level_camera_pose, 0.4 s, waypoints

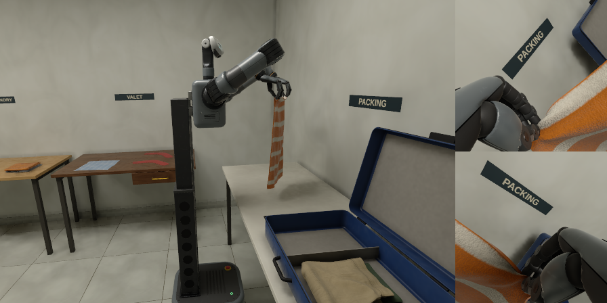R 276 65 1495, 21 97 -8, 92 -22 -32, 0, tips 18 43 122, 25 59 125, 6 58 126, -13 50 121. L 378 69 1758, 19 98 -7, -88 21 43, 0, tips 18 -46 120, 25 -59 125, 6 -59 125, -13 -52 121. Base. Camera 723, 0 25 97, 100 2 0
R569516624521597492592478468000t500500500i500500500m500500500r500500500 L594517689519598493412521543000t500500500i500500500m500500500r500500500 B500500500

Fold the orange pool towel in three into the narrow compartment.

R559512635522597490590476464000t505529484i498477489m500487494 L588513699520597491415522547000t503475486i498521490m500513494
